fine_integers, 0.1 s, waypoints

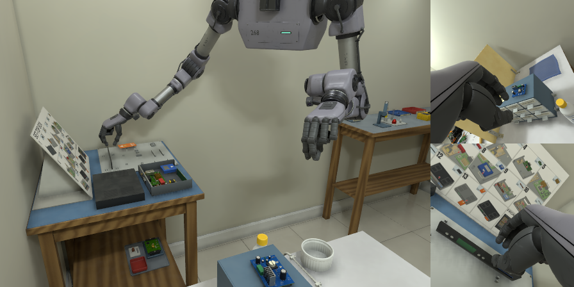R 353 -644 84, 12 -11 -99, 86 -48 15, 19, tips 15 30 124, 22 64 125, 5 64 125, -11 40 66, -27 38 60. L 437 316 292, 35 14 -93, -94 10 -33, 18, tips 15 -30 124, 22 -64 126, 5 -63 125, -11 -40 66, -27 -38 60. Base. Camera 1126 532 566, -75 -56 -34, -60 80 1
35291,-64385,8358,25817,15072,721,1894,1459,2992,12411,2197,6389,12510,500,6383,12502,-1131,4012,6593,-2706,3767,5953,43652,31569,29172,-18914,20391,-1954,1781,1508,-3038,12445,2193,-6362,12557,500,-6277,12518,-1133,-4032,6588,-2703,-3757,5958,0,0,0

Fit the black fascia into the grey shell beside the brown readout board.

34488,-68075,7793,26710,15259,574,1883,1469,3086,12384,2176,6373,12509,500,6390,12499,-1142,3988,6589,-2733,3761,5962,43704,31602,29250,-18827,20420,-1919,1839,1505,-3016,12472,2226,-6412,12536,500,-6298,12480,-1130,-4032,6597,-2731,-3751,5966,-11,-6,6
